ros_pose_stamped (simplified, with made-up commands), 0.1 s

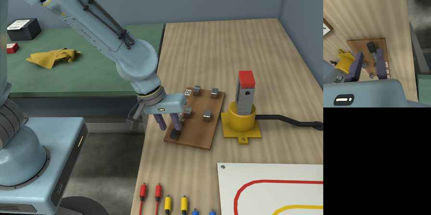R 485 59 882, 26 -7 -96, -93 24 -27, 31. Base. Camera 561 -437 1365, -12 76 -64, 99 9 -9
pose: {position: {x: 0.4846, y: 0.0593, z: 0.8816}, orientation: {x: -0.607, y: 0.783, z: -0.108, w: 0.083}}
gripper: {position: 0.0315}
base: {forward: 0.0000, left: 0.0000, turn_left: 0.000}

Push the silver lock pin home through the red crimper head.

pose: {position: {x: 0.4934, y: 0.0586, z: 0.8637}, orientation: {x: -0.601, y: 0.787, z: -0.112, w: 0.082}}
base: {forward: -0.0001, left: 0.0000, turn_left: 0.000}
